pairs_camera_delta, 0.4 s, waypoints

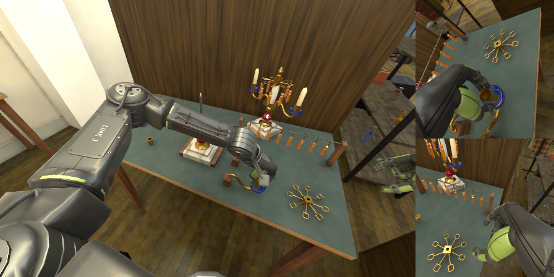R 477 108 431, -46 51 73, 41 -61 68, 34, tips 15 13 124, 16 80 126, 6 43 74, -10 40 66, -21 39 59. L 180 149 557, -6 72 69, -96 13 -23, 32, tips 15 -23 125, 23 -71 126, 6 -70 125, -10 -39 65, -22 -39 59. Base. Head 24 42. Camera 571, 0 -74 -67

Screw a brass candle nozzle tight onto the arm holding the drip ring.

R: position x=+0 y=+0 z=+1 rotation rx=+0.0 ry=+0.0 rz=-0.1 grip=-1 thumb thumb_x=+0 thumb_y=+0 thumb_z=+0 index index_x=+0 index_y=+0 index_z=+0 middle middle_x=+0 middle_y=+0 middle_z=-1 ring ring_x=+0 ring_y=+0 ring_z=+0 little little_x=+0 little_y=+0 little_z=+0 | L: position x=+1 y=+0 z=+0 rotation rx=+2.9 ry=-31.5 rz=-30.0 grip=+1 thumb thumb_x=+0 thumb_y=+0 thumb_z=+0 index index_x=+0 index_y=-1 index_z=+0 middle middle_x=+0 middle_y=+0 middle_z=+0 ring ring_x=+0 ring_y=-1 ring_z=+1 little little_x=+0 little_y=+0 little_z=+0 | base forward=+0 left=+1 turn_left=+0.0
